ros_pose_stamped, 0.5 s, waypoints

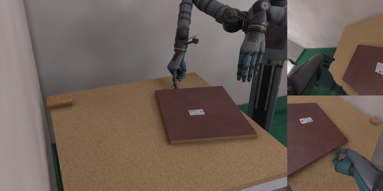R 250 -351 29, -13 37 -92, 86 -42 -29, 0, tips 33 78 95, 29 109 121, 6 41 64, -10 38 59, -22 37 55. L 512 -42 238, 0 0 -100, -100 0 0, 96, tips 15 12 123, 21 -106 124, 4 -106 125, -13 -107 122, -28 -104 102. Camera 1586 100 696, -79 -40 -47, -44 90 -2
right_pose: {position: {x: 0.2499, y: -0.3513, z: 0.0286}, orientation: {x: -0.843, y: -0.499, z: -0.038, w: 0.196}}
right_gripper: {position: 0.0000}
right_thumb: {thumb_x: 0.0328, thumb_y: 0.0778, thumb_z: 0.0946}
right_index: {index_x: 0.0287, index_y: 0.1094, index_z: 0.1215}
right_middle: {middle_x: 0.0057, middle_y: 0.0406, middle_z: 0.0637}
right_ring: {ring_x: -0.0096, ring_y: 0.0378, ring_z: 0.0590}
right_little: {little_x: -0.0219, little_y: 0.0371, little_z: 0.0547}
left_pose: {position: {x: 0.5120, y: -0.0423, z: 0.2381}, orientation: {x: 0.707, y: -0.707, z: -0.002, w: 0.000}}
left_gripper: {position: 0.0960}
left_thumb: {thumb_x: 0.0150, thumb_y: 0.0120, thumb_z: 0.1231}
left_index: {index_x: 0.0211, index_y: -0.1056, index_z: 0.1242}
left_middle: {middle_x: 0.0040, middle_y: -0.1062, middle_z: 0.1253}
left_ring: {ring_x: -0.0126, ring_y: -0.1069, ring_z: 0.1215}
left_little: {little_x: -0.0282, little_y: -0.1044, little_z: 0.1022}

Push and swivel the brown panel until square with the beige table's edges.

right_pose: {position: {x: 0.2885, y: -0.3348, z: 0.0276}, orientation: {x: -0.844, y: -0.500, z: -0.039, w: 0.193}}
right_thumb: {thumb_x: 0.0327, thumb_y: 0.0784, thumb_z: 0.0946}
right_index: {index_x: 0.0290, index_y: 0.1105, index_z: 0.1215}
right_middle: {middle_x: 0.0057, middle_y: 0.0406, middle_z: 0.0636}
right_ring: {ring_x: -0.0096, ring_y: 0.0377, ring_z: 0.0591}
right_little: {little_x: -0.0217, little_y: 0.0375, little_z: 0.0549}
left_pose: {position: {x: 0.5108, y: -0.0428, z: 0.2387}, orientation: {x: 0.707, y: -0.707, z: -0.002, w: 0.000}}
